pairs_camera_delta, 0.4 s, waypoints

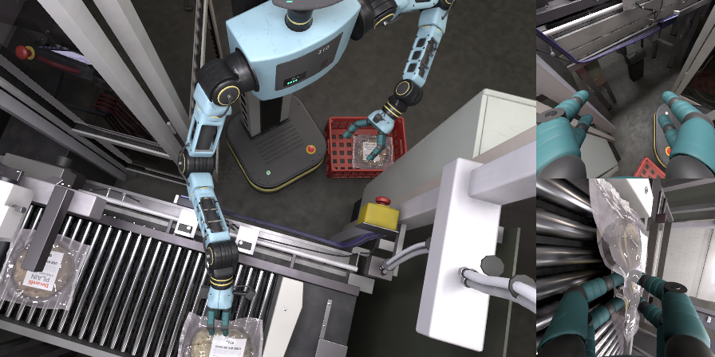R -132 406 1007, -7 97 25, -2 25 -97, 3, tips 18 -7 125, 19 12 129, -19 13 129, -19 -8 126. L 305 -110 1240, -58 70 41, -63 -71 31, 95, tips 18 55 131, 19 -56 131, -19 -55 131, -19 55 131. Camera 2010, 1 -24 -97

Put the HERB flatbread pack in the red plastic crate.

R: position x=+6 y=-28 z=-36 rotation rx=+6.0 ry=+0.8 rz=-0.1 grip=-3 thumb thumb_x=+0 thumb_y=+19 thumb_z=-10 index index_x=+0 index_y=-39 index_z=-31 middle middle_x=+0 middle_y=-40 middle_z=-31 ring ring_x=+0 ring_y=+32 ring_z=-23 | L: position x=+0 y=+2 z=+0 rotation rx=+0.1 ry=+0.0 rz=+0.0 grip=-1 thumb thumb_x=+0 thumb_y=+0 thumb_z=+0 index index_x=+0 index_y=+1 index_z=+0 middle middle_x=+0 middle_y=+0 middle_z=+0 ring ring_x=+0 ring_y=+0 ring_z=+0
